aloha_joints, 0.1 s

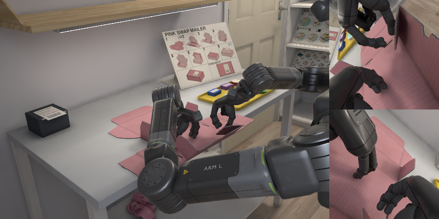R joints 84 35 -72 121 43 -98 78, 494 -90 45, 3 1 -100, 100 -3 3, 16, tips 15 34 122, 23 64 124, 6 66 123, -10 40 63, -21 39 57. L joints 74 24 -55 87 77 -73 -38, 564 26 17, 18 -1 -98, -8 100 -2, 74, tips 14 -1 124, 23 -89 125, 6 -91 125, -9 -40 65, -21 -39 58. Torso joints 171. Base. Camera -94 749 549, 66 -64 -39, -71 -71 -5
[1.286, 0.423, -0.955, 1.523, 1.348, -1.281, -0.659, 0.78, 0.014, -0.001, 0.124, 0.023, -0.089, 0.125, 0.006, -0.091, 0.125, -0.009, -0.040, 0.065, -0.021, -0.039, 0.058, 1.461, 0.605, -1.259, 2.120, 0.756, -1.705, 1.360, 0.16, 0.015, 0.034, 0.122, 0.023, 0.064, 0.124, 0.006, 0.066, 0.123, -0.010, 0.040, 0.063, -0.021, 0.039, 0.057, 0.171, 0.000, 0.000, 0.000]

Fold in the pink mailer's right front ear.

[1.270, 0.422, -0.971, 1.511, 1.333, -1.275, -0.669, 0.76, 0.015, -0.004, 0.125, 0.024, -0.090, 0.126, 0.006, -0.091, 0.125, -0.009, -0.040, 0.065, -0.021, -0.039, 0.059, 1.462, 0.578, -1.263, 2.118, 0.750, -1.723, 1.375, 0.09, 0.016, 0.038, 0.121, 0.023, 0.060, 0.124, 0.006, 0.062, 0.123, -0.010, 0.040, 0.061, -0.021, 0.039, 0.055, 0.170, 0.000, 0.000, 0.000]
